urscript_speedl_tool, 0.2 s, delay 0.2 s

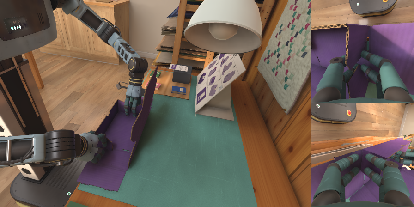R -169 509 411, 16 76 63, 19 -65 74, 14, tips 19 -15 131, 19 15 131, -19 12 130, -19 -15 131. L -73 525 634, -9 93 -36, 23 37 90, 0, tips 18 3 129, 19 -11 132, -19 -11 131, -19 4 129. Base. Camera 1246, 4 59 81, 100 -7 0

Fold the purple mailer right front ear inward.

speedl(in_tool([0.028, 0.072, 0.064, 0.02, 0.19, -0.16]), a=5) # right
rq_move(218) # right
set_thumb([0.000, 0.000, 0.000]) # right
set_index([0.000, 0.011, 0.005]) # right
set_middle([0.000, 0.005, 0.004]) # right
set_ring([0.000, 0.000, 0.000]) # right
speedl(in_tool([-0.002, 0.003, 0.001, 0.00, 0.00, 0.00]), a=5) # left
rq_move(255) # left
set_thumb([0.000, 0.000, 0.000]) # left
set_index([0.000, 0.000, 0.000]) # left
set_middle([0.000, 0.000, 0.000]) # left
set_ring([0.000, 0.000, 0.000]) # left
set_base([0.000, 0.000, 0.01])
